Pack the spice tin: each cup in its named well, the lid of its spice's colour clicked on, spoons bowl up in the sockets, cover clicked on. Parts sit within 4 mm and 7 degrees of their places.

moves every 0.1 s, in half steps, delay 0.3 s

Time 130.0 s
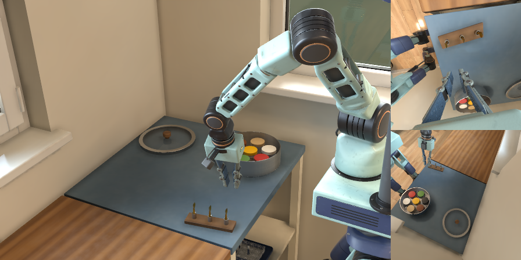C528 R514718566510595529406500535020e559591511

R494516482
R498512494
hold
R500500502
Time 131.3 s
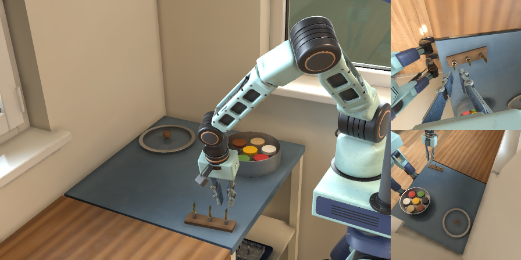C528 R511725555510596526406500534020e556595507

R500508500
hold
hold
R500500500500500500480
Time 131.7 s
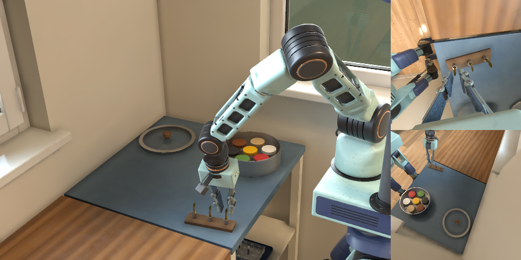C528 R511730555510596526406500534020e554597507

hold
hold
hold
hold
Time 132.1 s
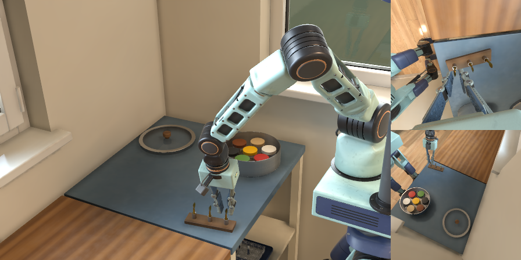C528 R511730555510596526406500534015e554597507

hold
R500498500
R500488500
R500478500
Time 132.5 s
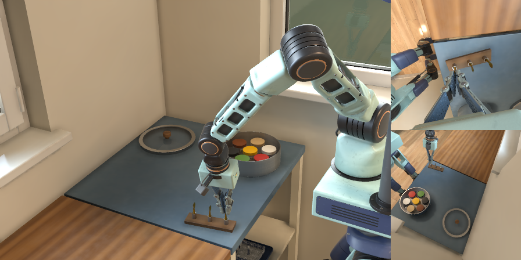C528 R511730555510596526406500534003e554597507

R500466500
R502458504500498500500
R513456530500496500500
R524458561500492500500
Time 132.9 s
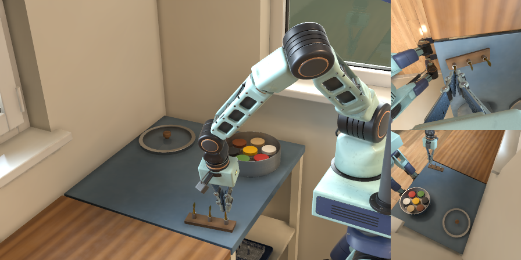C528 R511727555509596526406500534003e557595507

R532462585500490500500
R536468593500488500500
R537472597502488500500
R537474597502488500500
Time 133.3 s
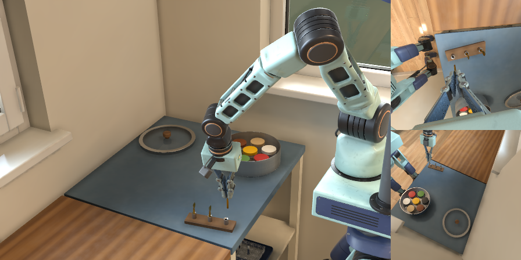C528 R515716566507596526404500529003e562587515

R535474597502488498500
R537474597502488498500
R537474597502490500500
R537476597502490500500
